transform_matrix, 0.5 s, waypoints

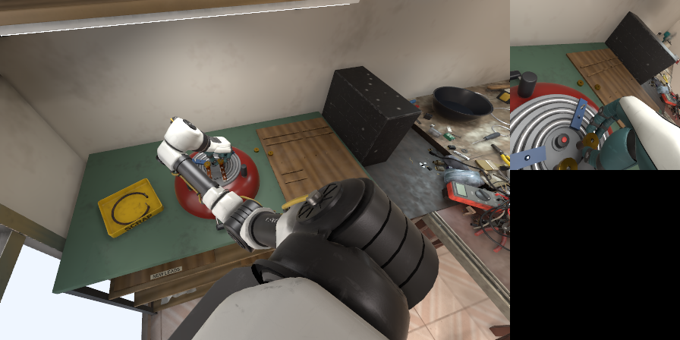R 471 -388 142, 0 0 -100, -22 -98 0, 17, tips 16 30 124, 24 62 125, 6 63 125, -10 43 56, -22 42 50. Base. Head -51 51. Camera 41 -63 732, 40 -49 -78, -78 -63 0
matrix: 0.976 -0.216 0.004 0.471 -0.216 -0.976 0.003 -0.388 0.003 -0.003 -1.000 0.142; gripper: 0.017; thumb: 0.016 0.030 0.124; index: 0.024 0.062 0.125; middle: 0.006 0.063 0.125; ring: -0.010 0.043 0.056; little: -0.022 0.042 0.050
base: 0.000 0.000 0.000
head: -0.890 0.888

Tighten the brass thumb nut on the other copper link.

matrix: 0.943 -0.333 0.003 0.470 -0.333 -0.943 0.003 -0.388 0.001 -0.004 -1.000 0.142; gripper: 0.002; thumb: 0.016 0.042 0.121; index: 0.023 0.057 0.123; middle: 0.006 0.057 0.122; little: -0.021 0.041 0.051
